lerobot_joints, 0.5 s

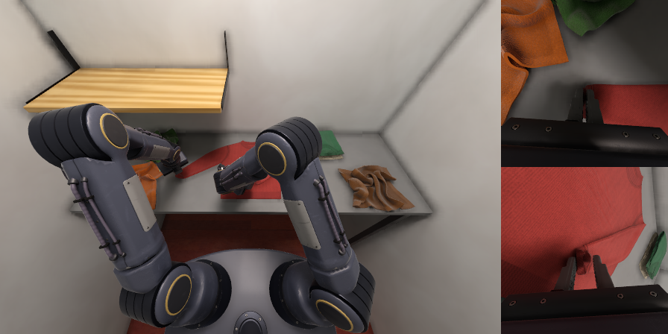R joints -47 58 -7 103 -70 55 46, 469 -7 832, 53 -41 -74, 58 -46 67, 26. L joints -9 35 -26 104 -38 24 60, 517 348 835, 29 24 -93, 65 -76 0, 4. Torso joints 462. Base. Head 0 52. Camera 48 1 1468, 61 0 -79, 0 -100 0
{"right_j1.pos": -47.4, "right_j2.pos": 57.7, "right_j3.pos": -6.5, "right_j4.pos": 102.6, "right_j5.pos": -70.4, "right_j6.pos": 55.2, "right_j7.pos": 46.4, "right_grip.pos": 24, "left_j1.pos": -9.0, "left_j2.pos": 35.1, "left_j3.pos": -26.5, "left_j4.pos": 103.7, "left_j5.pos": -38.1, "left_j6.pos": 23.9, "left_j7.pos": 60.0, "left_grip.pos": 4, "t1.pos": 461.6, "forward.pos": 0.0, "left.pos": 0.0, "turn_left.pos": 0.0, "pan.pos": 0.0, "tilt.pos": 52.0}

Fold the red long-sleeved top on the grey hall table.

{"right_j1.pos": -50.0, "right_j2.pos": 54.0, "right_j3.pos": -4.4, "right_j4.pos": 103.0, "right_j5.pos": -66.5, "right_j6.pos": 59.3, "right_j7.pos": 43.9, "right_grip.pos": 24, "left_j1.pos": -9.0, "left_j2.pos": 35.1, "left_j3.pos": -26.5, "left_j4.pos": 103.7, "left_j5.pos": -38.1, "left_j6.pos": 23.9, "left_j7.pos": 60.0, "left_grip.pos": 5, "t1.pos": 461.7, "forward.pos": 0.0, "left.pos": -0.1, "turn_left.pos": 0.0, "pan.pos": 0.1, "tilt.pos": 51.9}
